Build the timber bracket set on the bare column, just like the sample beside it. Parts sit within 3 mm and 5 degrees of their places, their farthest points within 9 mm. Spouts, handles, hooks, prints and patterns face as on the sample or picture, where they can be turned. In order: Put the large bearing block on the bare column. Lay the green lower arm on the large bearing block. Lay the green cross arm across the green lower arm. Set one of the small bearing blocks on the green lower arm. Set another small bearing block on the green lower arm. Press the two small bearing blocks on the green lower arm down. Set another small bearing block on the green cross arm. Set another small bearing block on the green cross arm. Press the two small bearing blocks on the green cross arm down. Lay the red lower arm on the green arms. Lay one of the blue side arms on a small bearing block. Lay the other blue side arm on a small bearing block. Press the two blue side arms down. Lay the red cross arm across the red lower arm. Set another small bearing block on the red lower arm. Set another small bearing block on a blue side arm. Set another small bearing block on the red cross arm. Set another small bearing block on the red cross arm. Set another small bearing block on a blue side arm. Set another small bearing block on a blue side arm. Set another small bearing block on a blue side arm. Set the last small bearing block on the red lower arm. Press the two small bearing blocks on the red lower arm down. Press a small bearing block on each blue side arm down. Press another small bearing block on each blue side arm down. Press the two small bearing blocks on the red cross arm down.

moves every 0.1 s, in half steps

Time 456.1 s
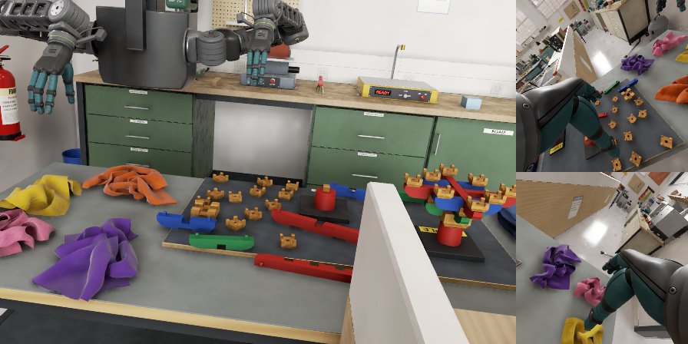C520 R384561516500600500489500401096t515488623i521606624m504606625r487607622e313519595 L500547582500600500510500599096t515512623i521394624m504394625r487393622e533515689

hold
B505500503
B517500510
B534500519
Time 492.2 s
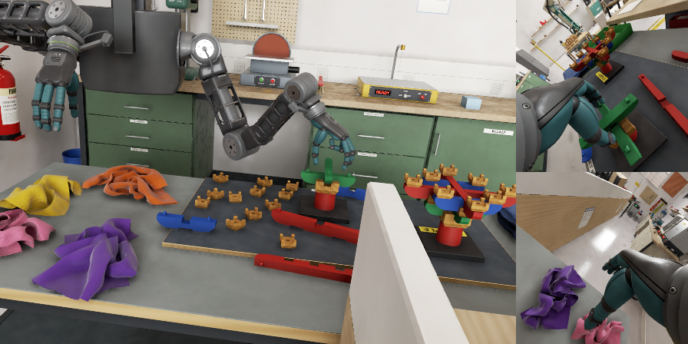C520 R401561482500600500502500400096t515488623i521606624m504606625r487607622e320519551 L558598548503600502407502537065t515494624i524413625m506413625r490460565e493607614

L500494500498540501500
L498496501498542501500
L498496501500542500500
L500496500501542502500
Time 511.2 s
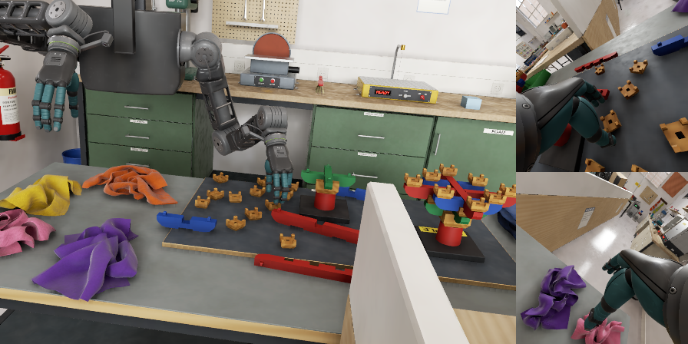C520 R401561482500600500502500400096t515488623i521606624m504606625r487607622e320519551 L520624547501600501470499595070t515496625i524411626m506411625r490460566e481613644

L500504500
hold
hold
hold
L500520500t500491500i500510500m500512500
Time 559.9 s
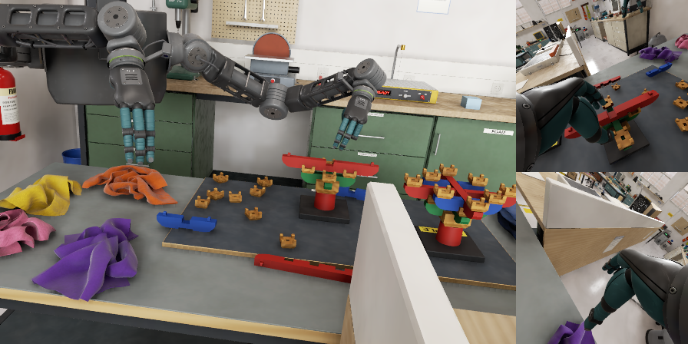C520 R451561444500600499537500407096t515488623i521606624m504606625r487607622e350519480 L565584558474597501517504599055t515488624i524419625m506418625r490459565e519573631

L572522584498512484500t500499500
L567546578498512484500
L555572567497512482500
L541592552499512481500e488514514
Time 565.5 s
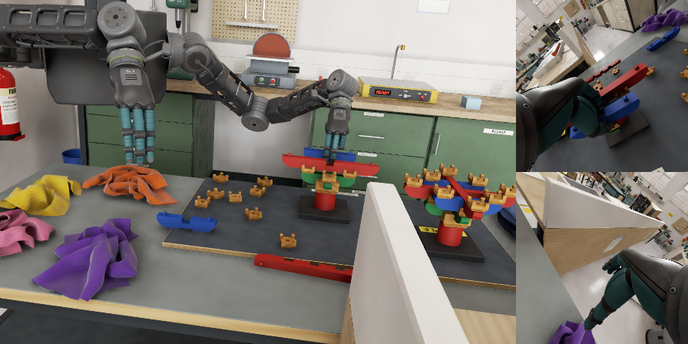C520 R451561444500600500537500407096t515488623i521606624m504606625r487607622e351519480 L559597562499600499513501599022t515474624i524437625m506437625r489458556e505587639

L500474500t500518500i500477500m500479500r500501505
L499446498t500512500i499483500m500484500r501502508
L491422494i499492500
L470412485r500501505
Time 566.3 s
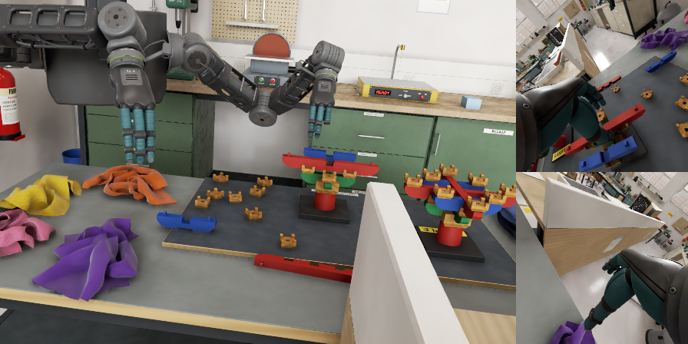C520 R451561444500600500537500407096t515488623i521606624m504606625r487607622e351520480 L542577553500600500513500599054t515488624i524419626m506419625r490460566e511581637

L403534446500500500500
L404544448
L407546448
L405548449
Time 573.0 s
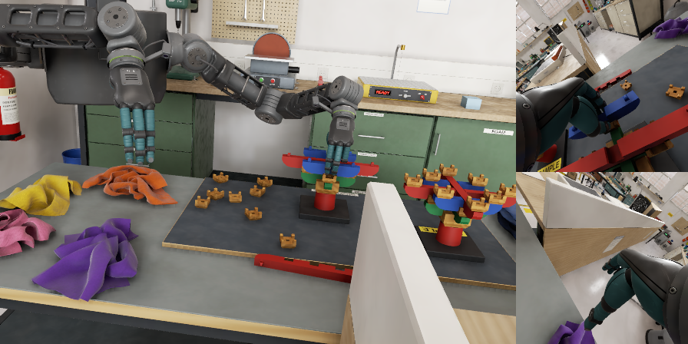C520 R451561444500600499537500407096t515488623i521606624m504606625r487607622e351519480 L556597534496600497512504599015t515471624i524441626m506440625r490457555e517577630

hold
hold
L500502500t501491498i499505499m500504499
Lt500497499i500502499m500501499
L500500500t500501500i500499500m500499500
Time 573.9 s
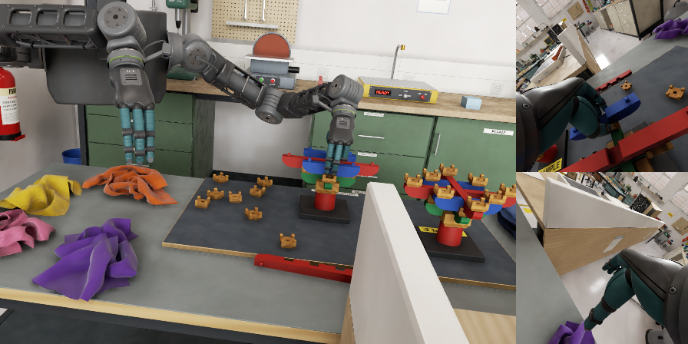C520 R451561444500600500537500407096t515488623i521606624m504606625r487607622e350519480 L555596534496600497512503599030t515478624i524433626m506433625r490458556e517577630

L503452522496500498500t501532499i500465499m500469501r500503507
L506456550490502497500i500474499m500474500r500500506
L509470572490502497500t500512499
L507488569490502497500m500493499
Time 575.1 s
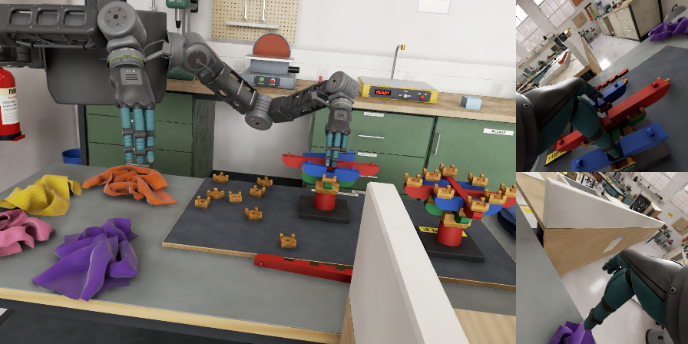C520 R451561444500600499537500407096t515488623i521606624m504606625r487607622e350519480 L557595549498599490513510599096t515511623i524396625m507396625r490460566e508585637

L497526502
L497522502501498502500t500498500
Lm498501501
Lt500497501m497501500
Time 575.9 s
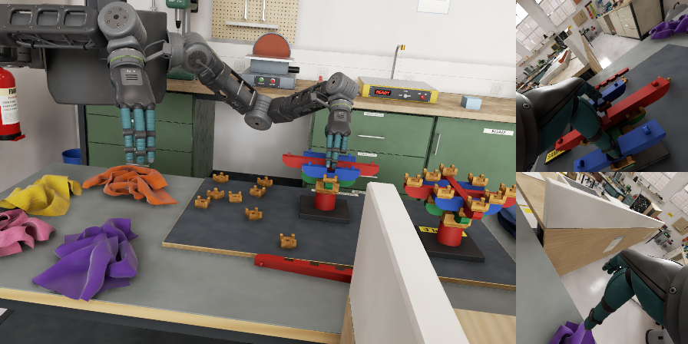C520 R451561444500600499537500407096t515490624i521603625m504604625r488604622e350519480 L557596549498600491512509599096t515511623i523394624m508396625r490460566e508585637

R478496496t500513501i500487500m500488500r500489500 L500474497500500500500
R478496496t500512500i500489500m500488500r500489500 L502448496i502504501m496501501
R486496498t500512500i500488500m500488500r500488500 L502446496t500501500i501500500m500500501
R492498499t500504500i500497500m500499500r500493500 L500468497i500498500m502500500
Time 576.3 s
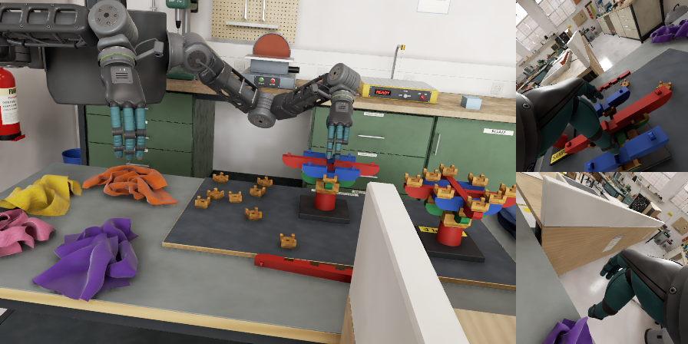C520 R447560443500600499537499407064t515507624i521586625m504587625r488587622e346519479 L557588548499600491512509599095t515508624i525399625m504397626r490460566e511582636

Rt501518499i500489500m500496500r500495500 Lt500502500
Rt500504500i500497500m500498500r500497500
Rt501519498i500488499m500491499
R499502498t499495500i500502500m500497500 L502492496502502499500t500493501i500506500m500506500
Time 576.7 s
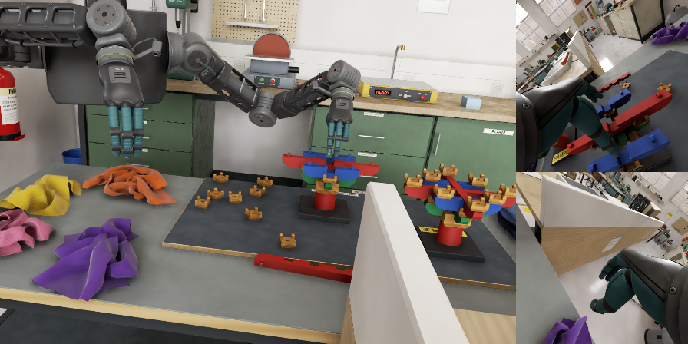C520 R446560443500600499537500407047t516518624i521578625m504582625r488582622e346519479 L557587548498600491512509599096t515510624i524397625m506397625r490460566e511582636

R480506497 L498464477t500487501i500512500m500512500
R460512492 L495436452502504499500i500512500m500512500
R446514489 L492454420503504500500i500511500m500512500
R446516489 L489494398503504500500i500511500m500512500
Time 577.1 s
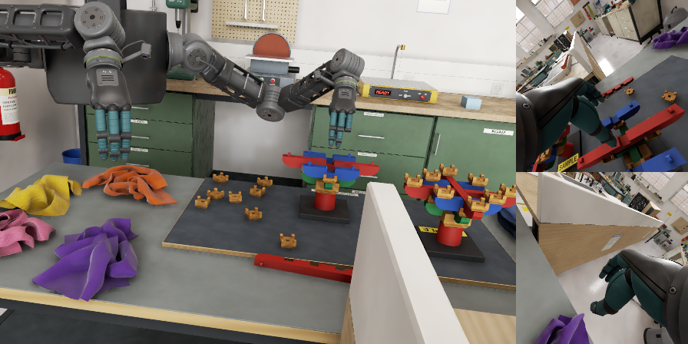C520 R440562442500600499537499407053t514513624i521581626m504581625r488582622e340520478 L557578540499600492514508599071t515496626i524411625m506410625r490460566e518574631

R444518490 L487534392503504500500t500498498i500505500m500505500
R444518490 L487554394502504499500t500493499i500504500m501505500
R444518490 L489564398502502499500t500501500m500501500
R446518489 L489566398502502499500t500496500i499505499m500505499r500500499
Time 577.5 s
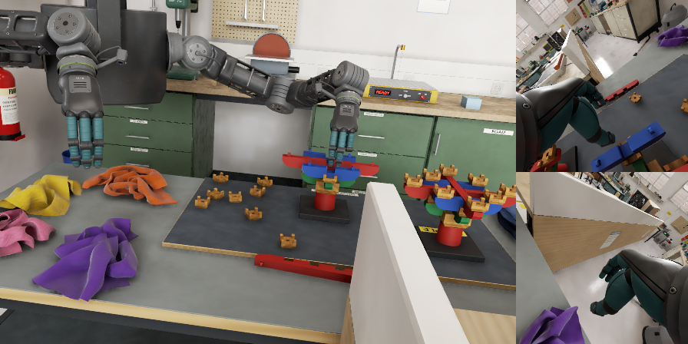C520 R429566440500600499537499407053t514513624i521581626m504581625r488582622e329522478 L555588519499600496516505599060t515492625i524418626m506418625r490460566e525566621

R444520490 L491566396502504499500t500496500i500501500m500501500r500500501
R444520490 L488568396t500496500
R444520490 L486568397502504499500t500496500r500500501
R447520491 L487568399502504499500t500497500i500502500m500502500r500500499
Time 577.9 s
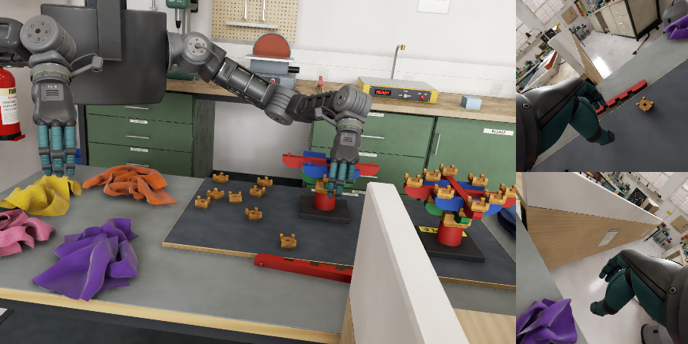C520 R418569438500600499537499407053t514513624i521581626m504581625r488582622e318525480 L553601499499600497519503598056t515489625i524419626m506419625r490460566e524572602

R457520491 L490566399502504496500t500500499i500501500m500499500r500500499
R467516494 L490568399t500499500i499500500m500499500r500501500
R472514495 L491570404502504499500i500499500m500499500r500500501
R474514494 L491574411502504499500
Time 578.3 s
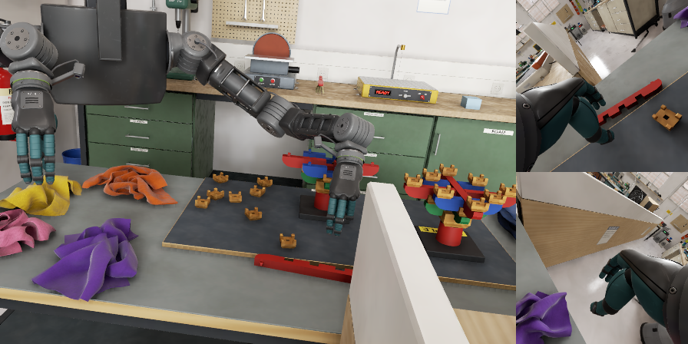C520 R411573436500600499537499407053t514513624i521581626m504581625r488582622e312527481 L552613482500600499521501598054t515488624i523419625m506419625r490460566e519576581

R482512495 L492568430
R489506498 L493558451502502499500
R496504501 L498540477
R497506500 L500522490
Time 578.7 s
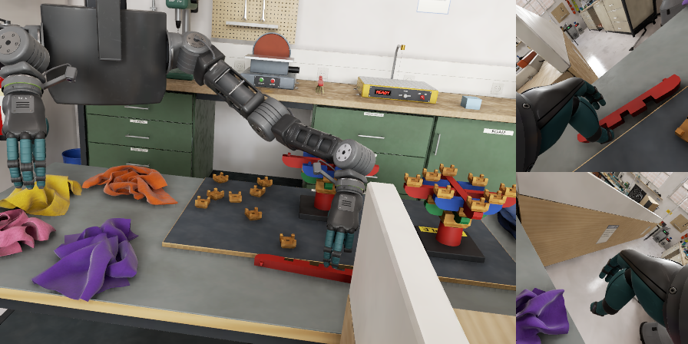C520 R407575435500600499537500407053t514513624i521581626m504581625r488582622e309527482 L550627469500600501523499597053t515487625i524419625m506419625r490460566e513574567

hold
hold
hold
L502520499499498498500t500494500i500506500m500506500
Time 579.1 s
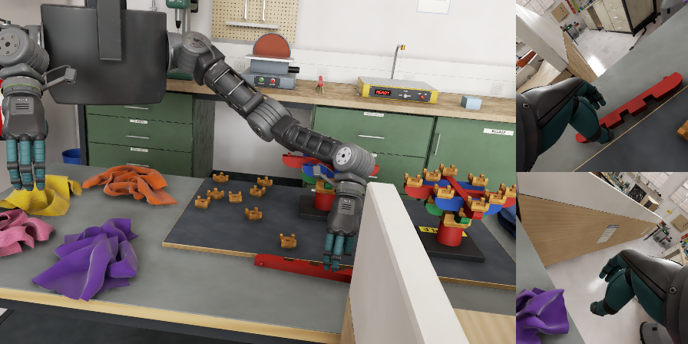C520 R407575435500600499537500407053t514513624i521581626m504581625r488582622e309528482 L550628469500600500523500597053t515487625i524419625m506419625r490460566e512574567

L502538499t500488500i500512500m500512500
L499542498t500488500i500512500m500512500
L499526498t500489500i500513500m500512500
L500514497t500490500i500506500m500507500
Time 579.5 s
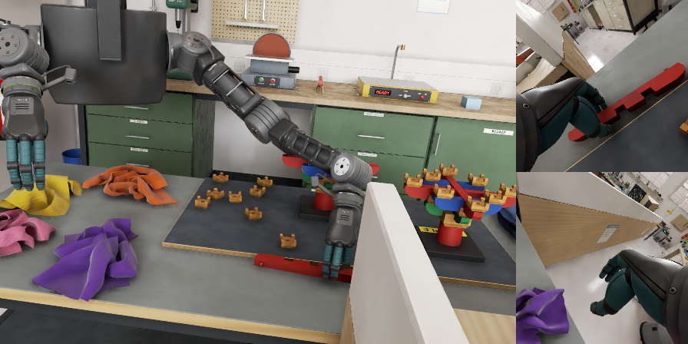C520 R407575435500600499537500407053t514513624i521581626m504581625r488582622e309528482 L550634468501600500522500597028t515475625i524432626m506432625r490460566e511576565

Lt500496500i500506500m500505500
Lt500499499i500502499m500501499
Lt500495498i499504499m500503499r500500498
L500490503t501489497i499505498m500504498r500500497
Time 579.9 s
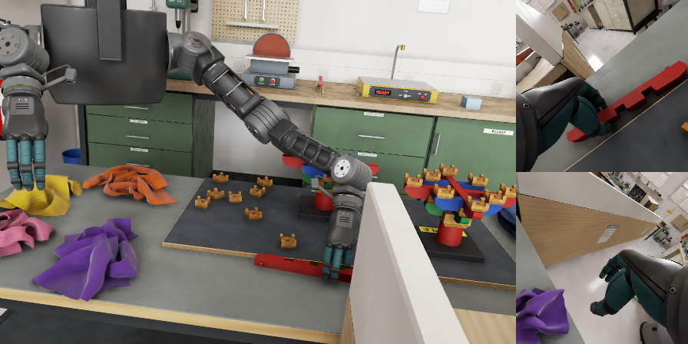C520 R407575435500600499537500407053t514513624i521581626m504581625r488582622e309528482 L551635468501600500522500598023t515474625i524435625m506435625r490460566e510576565

L498474501t501488497i499506499r500500497
L491444501t501488497i499507498m500505498r500500497
L480420502r500500497
L462404505r500500497
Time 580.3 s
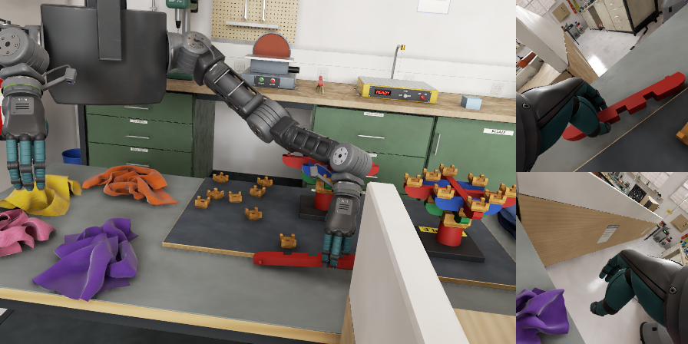C520 R407575435500600499537500407053t514513624i521581626m504581625r488582622e309528482 L549628468501600500522500598022t515472624i524436626m507435625r490460563e513576569

L444402508502500499500r500500497
L426406510501502494500
L416414510499506488500r500499497
L408422511497508482500e516498530
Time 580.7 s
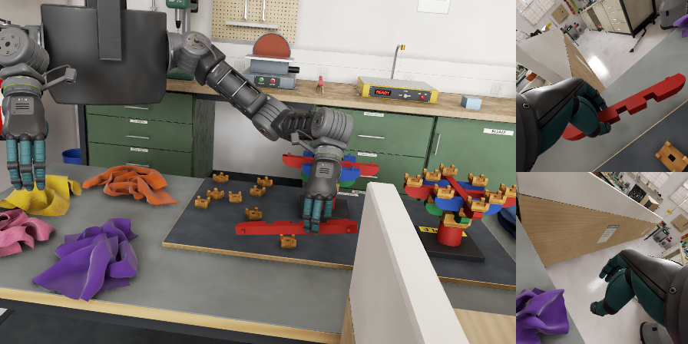C520 R407575435500600500537500407053t514513624i521581626m504581625r488582622e309528482 L536607470505600500524499597021t515472624i524436625m507436625r490459559e516576576

L403426512495510476500
L402428513496512471500r500499498
L400428512495514469500
L400430512497514468500
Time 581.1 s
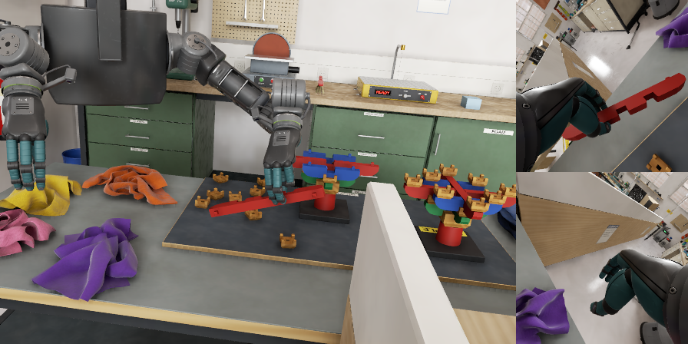C520 R407575435500600500537500407053t514513624i521581626m504581625r488582622e309528482 L517592472525597496531496595021t515472624i524436625m507436625r490458556e518575579

L400430512498512470500
L400430512498512470500
L400430512498512470500
L400432512500512468500
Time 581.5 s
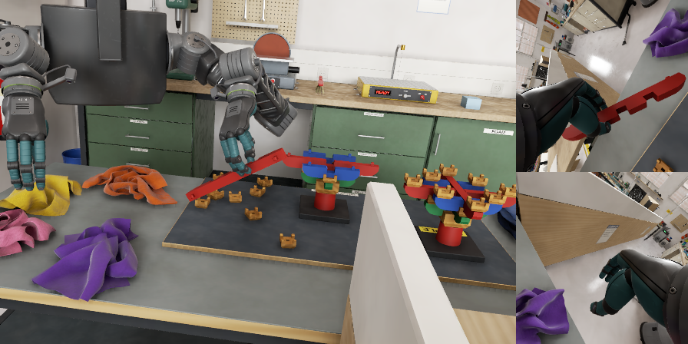C520 R407575435500600499537500407053t514513624i521581626m504581625r488582622e309528482 L498578474545589492537490592021t515472624i524436625m507436625r490458556e517572572

L400432512502510469500
L400432512502510469500
L403436512501510470500
L416448510502508474500
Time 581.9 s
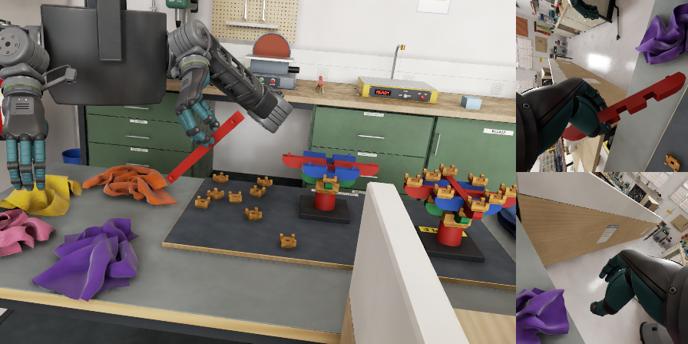C520 R407575435500600499537500407053t514513624i521581626m504581625r488582622e309528482 L481565475561579489540481590021t515472624i524436625m507436625r490458556e511565558

L435464509501506480500
L460480506502504489500
L480492502
L493498500
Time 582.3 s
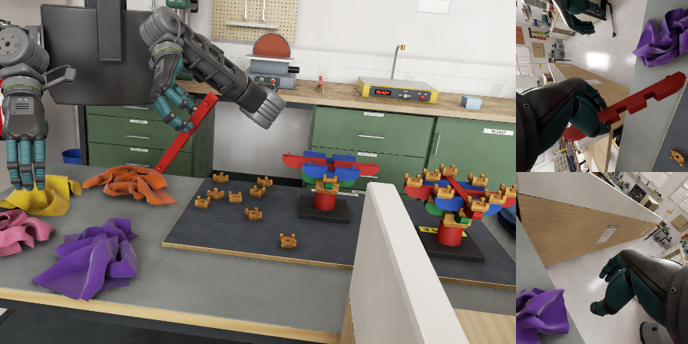C520 R407575435500600499537500407053t514513624i521581626m504581625r488582622e309528482 L469558477569571487541476588021t515472624i524436625m507436625r490458556e507561550

hold
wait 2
Rt501499500i500502500
Rt500494501i501508501m500504500r500494498
Rt500485501i502516501m501512501r500477489
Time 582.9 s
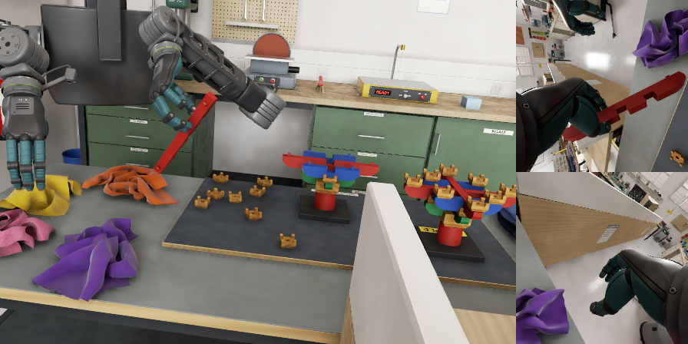C520 R407575435500600499537500407057t515511625i521584626m504582625r488581621e309528482 L469558477569571487541476588021t515472624i524436625m507436625r490458556e506561550

Rt500479499i502518499m502520500r502460465
Rt501482498i502516498m502520500r503466451
Rm501514499
Rt500495499r501497481
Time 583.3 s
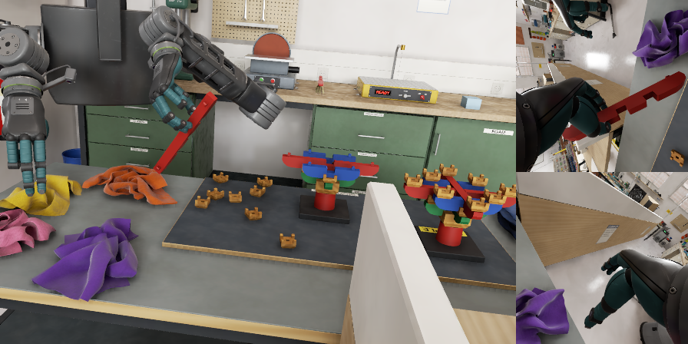C520 R407575435500600499537500407096t515489623i524605625m506604626r490539574e309528482 L469558477569571487541476588021t515472624i524436625m507436625r490458556e507561550

Rr500499494
Rr500501496
R501498502503500498500t500512501i500486501m500488500
R505492504508500494500t500514502
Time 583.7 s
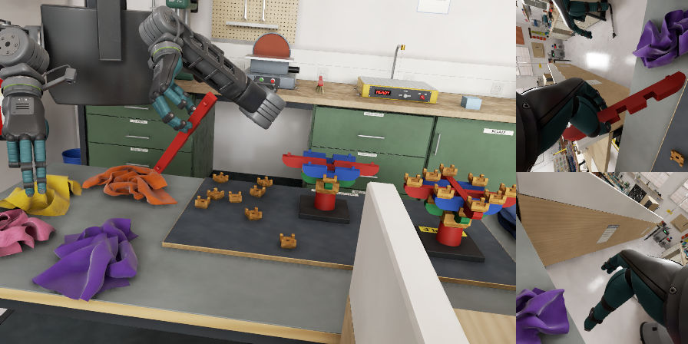C520 R407575436500600500537500407096t515489623i524602625m506604625r490540567e309528482 L469558477569571487541476588021t515472624i524436625m507436625r490458556e507561550

R513488505517500490500t500514501i500487500m500489500
R523488508527498486500i500490500m500488500
R531490512533498484500i500490500m500488500
R535492515534498483500t500503498i500495500m500489500
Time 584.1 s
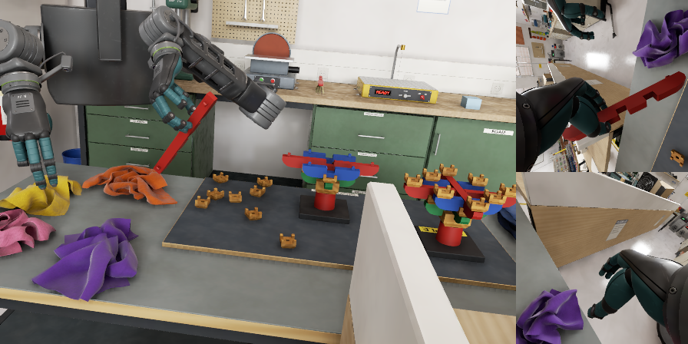C520 R411573437507599514538510408069t515504625i524587626m506589626r490540567e311529481 L469558477569571487541476588021t515472624i524436625m507436625r490458556e507561550

R536492516536498482500t500508500i500497500m500495500
R536494516536498482500t500505500i500497499r500500499
R535496515536498482500t501518499i499489499m500491498r500500497
R536498516536498482500t500503500i500498500m500497500r500500499
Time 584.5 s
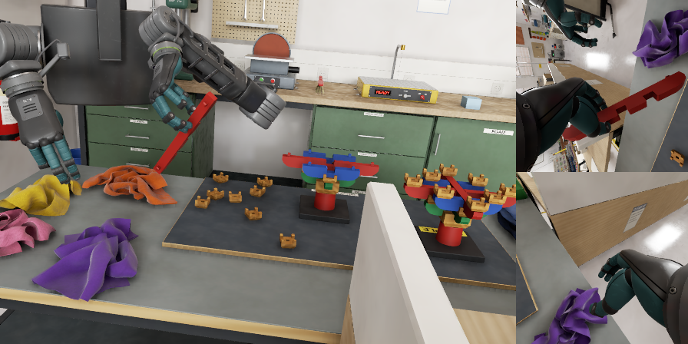C520 R418571442518591538542528414056t515510625i524581625m506582625r490540566e316532480 L469558477569571487541476588021t515472624i524436625m507436625r490458556e506561550

R534500517536498482500t501515498i500494500m500493499r500500498
R534498517535500480500t499494500i501506501m500505501r500500502
R536498516535500480500
R536502516536500482500i500505500 Lt502488497m499504499r500499500
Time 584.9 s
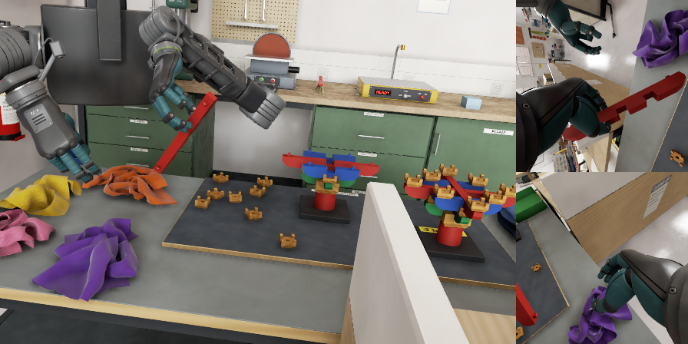C520 R427570447530573561548544424049t515516624i524580626m506580625r490540566e320537479 L469558477569571487541476588021t515472624i524436625m507436625r490458556e507561550

R537502518536498482500
R535502519535498480500
R535502519535498480500
R535502519536500482500e530530498
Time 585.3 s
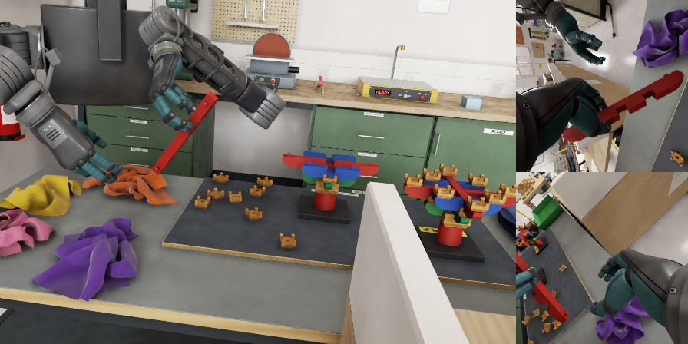C520 R434570451537551578556555438054t515512624i524581625m506581625r490540566e326543478 L469558477569571487541476588021t516472624i524436625m506436625r490457556e506561550

R538504519536500482500e530532501
R538504519535500480500e528534502
R537506521535500480500
R537504521535500480500
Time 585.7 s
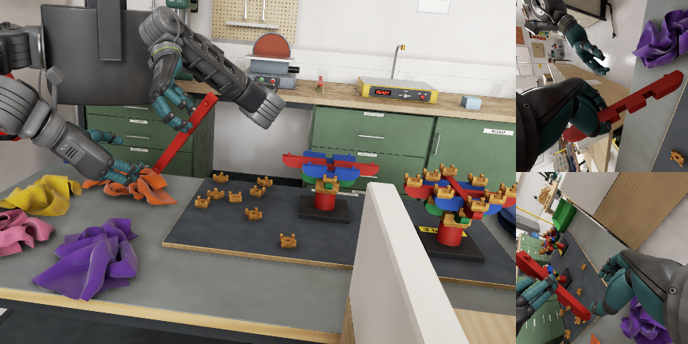C520 R441569455541529587562561451054t515512624i524581625m506581625r490540566e332550478 L469559477569571487541476588021t516472624i524436625m506436625r490457556e507561550

R538504522536500482500
R539504521536500482500
R539506521536500482500
R538506522535500480500
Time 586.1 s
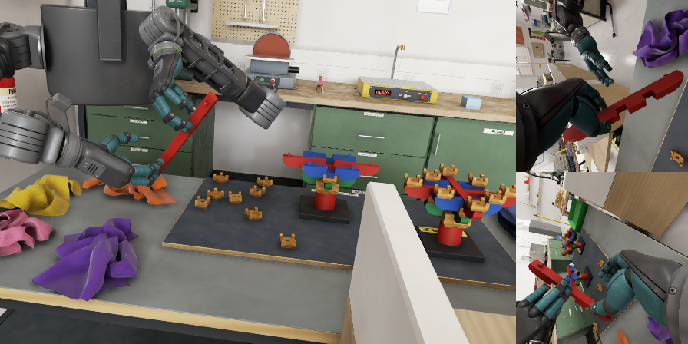C520 R449569459542501591570563466054t515512624i524581625m506581625r490540566e339558480 L469558477569571487541476588021t516472624i524436625m506436625r490457556e506561550

R534506520532500482500
R529508516527502486500
R524506517517502490500
R522502524
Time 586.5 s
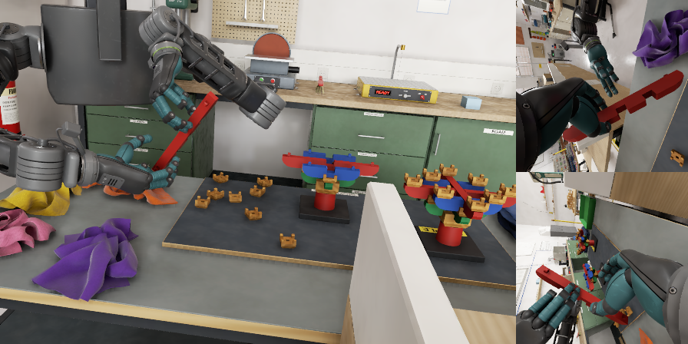C520 R455569463541477588577560479054t515512624i524581625m506581625r490540566e345566483 L469558477569571487541476588021t516472624i524436625m506436625r490457556e506561550

R520494532503500498500
R520492535
R515492531 Lt500488497
R511494522
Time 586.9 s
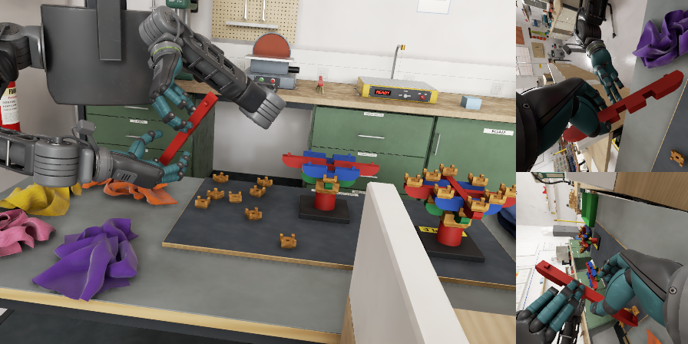C520 R460568470541474588578559481054t515512624i524581625m506581625r490540566e344567484 L469558477569571487541476588021t516472624i524436625m506436625r490457556e507561550

R505498511
hold
hold
hold
R509492520498496504500t500513500i500488500m500488500
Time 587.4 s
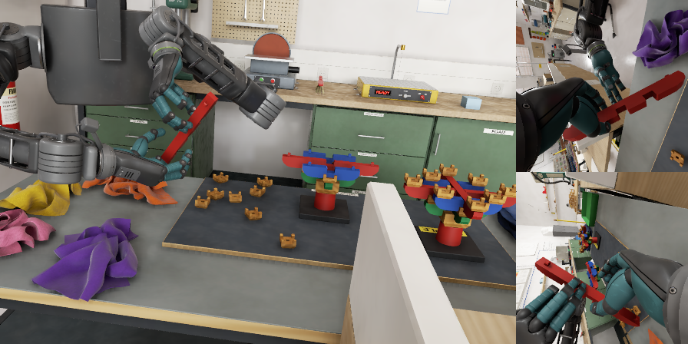C520 R460568472541475588578559480054t515512624i524581625m506581625r490540566e344568484 L469558477569571487541476588021t515472624i524436625m506435625r490457556e507561550

R518484536496494505500
R520484535t500512500i500488500m500488500
R512492524500498503500t500510500i500488500m500487500
R505498511t500510500i500489500m500489500
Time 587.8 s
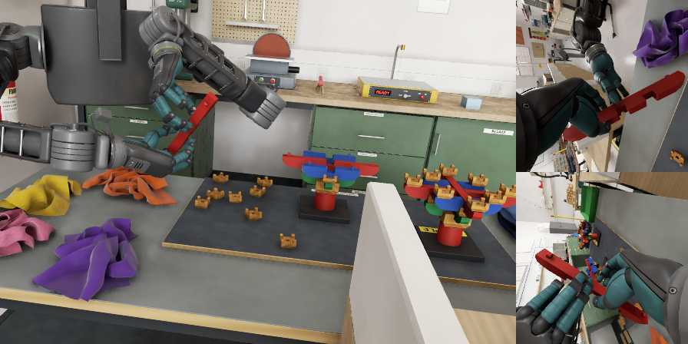C520 R463566478539477589577561482026t515526624i524566626m506567626r490540566e344566483 L469558477569571487541476588021t515472624i524436625m506435625r490457556e507561550

R502498506t500509500i500494500m500494500
Rt500499500i500499500
Rt501503498i499497499m500497498r500500499
Rt501508497i499495498m500494497r500500497
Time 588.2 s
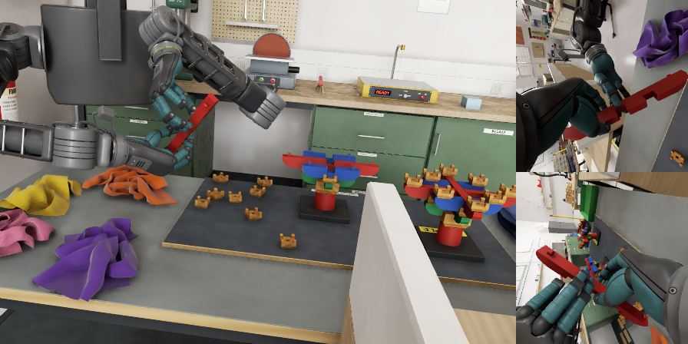C520 R463565479539477589577562482018t515529625i524562626m506562626r490540566e344566483 L469558477569571487541476588021t514472624i524436625m506435625r490457556e507561550

Rt501512496i499494498m500494497
Rt501511497r500500497
Rt501511497i499494498r500500497 L500500500499500498500t501494499i500503500m500502500
Rr500500497 Lt499500500i500501500m500501500
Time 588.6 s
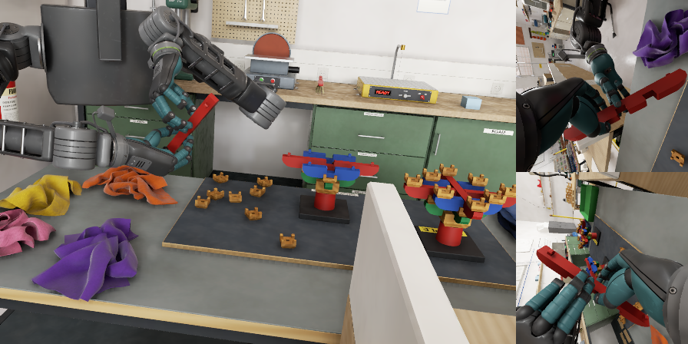C520 R463565479539477589577562482016t515530624i524561625m506561625r490540562e344566483 L469558477569571487541476588022t515473624i524435626m506435626r490457556e506561550

Rr500500497 Lt500502500i500498500m500498500
Lt500504500i500496500m500496500
Rr500501497 Lt500510500i500488500m500489500r500501502
Lt500517500i500481500m500482500r500502506
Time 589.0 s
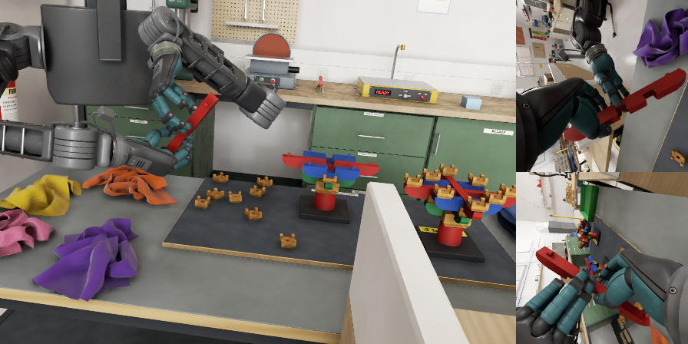C520 R463566479539477589577562482015t515530624i524561625m506561625r490541558e344566483 L469558477569571487541476588037t514480625i524427626m506427626r490458557e507561550

Li500485500r500503507
Rr500501498 Lt501508500r500502506
Lr500501504
Lr500500503
hold
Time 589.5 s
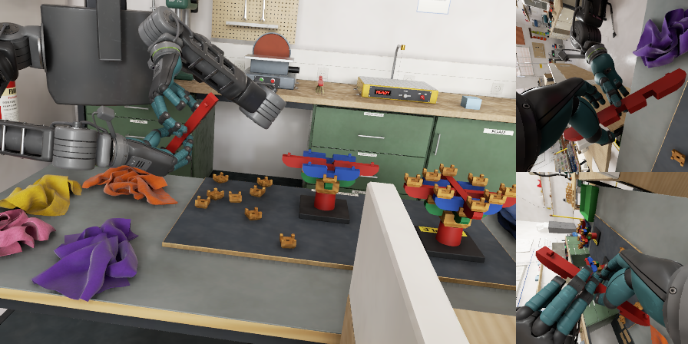C520 R463566479539477589577561482015t515530624i524561625m506561625r490542556e344566483 L469558477569571487541476588060t515491625i524416626m506415625r490460565e507561550

hold
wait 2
L494494502
L485484503e495484489
L466466507e494456477
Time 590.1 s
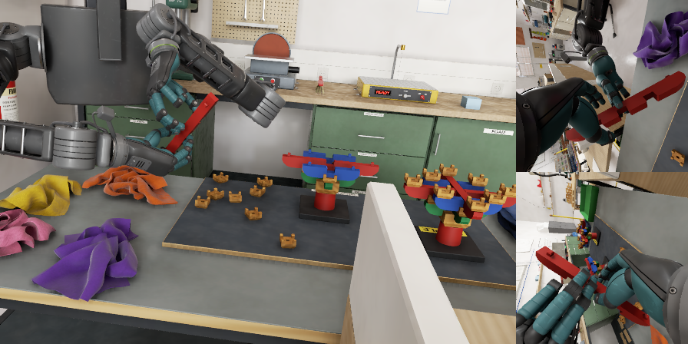C520 R463565479539477589577561482015t515530624i524561625m506561625r490542556e344566483 L467556477569571487541476588060t515491625i524416626m506415625r490460566e506560549

L444444510e489422464
L452428519503500508500e502408474
L490424527505500521500e525414504
L536448543508500531500e559440549
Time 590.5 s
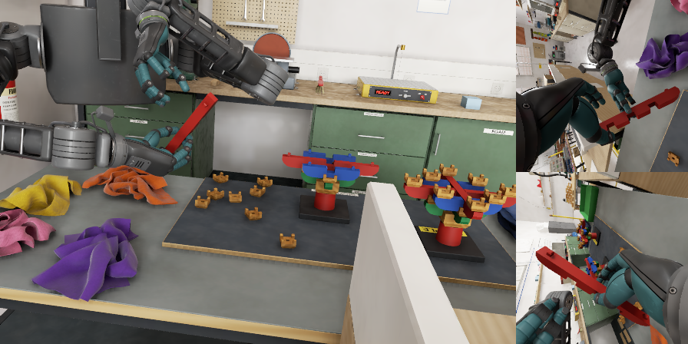C520 R463565478539477589577562482015t515530624i524561625m506561625r490542556e344566483 L460544480565575488543477588060t515491625i524416626m506415625r490460566e507544545

L565490561508500536500e589472594
L575532575509500540500e597504627
L576558576510500542500e584532639
L571568572510500542500e566550645
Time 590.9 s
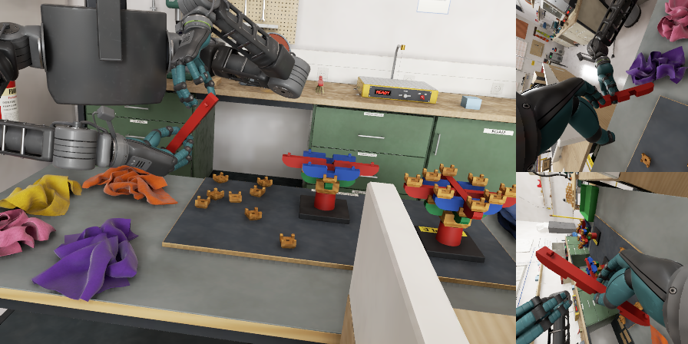C520 R463565479539477589577562482015t515530624i524561625m506561625r490542556e344566483 L474550496540591493548486587060t515491625i524416626m506415625r490460566e524543568

L569574566509500540500e548556647
L564580560509500540500
L558588554510500542500
L547586543509500537500
